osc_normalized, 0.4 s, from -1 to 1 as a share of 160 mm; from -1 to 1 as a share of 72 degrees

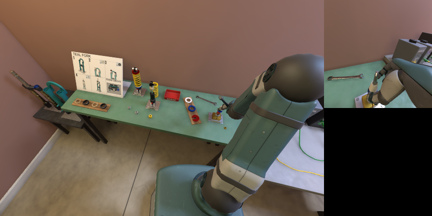R 532 -192 136, 42 25 -87, 51 -86 0, 28, tips 15 16 124, 16 76 125, 6 44 74. Base. Camera 15 176 798, 60 3 -80, 4 -100 0

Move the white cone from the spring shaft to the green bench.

[0.000, 0.006, -0.014, 0.000, 0.003, 0.005, 0.53, -0.005, 0.008, 0.003, -0.006, -0.012, 0.006, 0.000, -0.001, 0.006, 0.000, 0.000, 0.000]
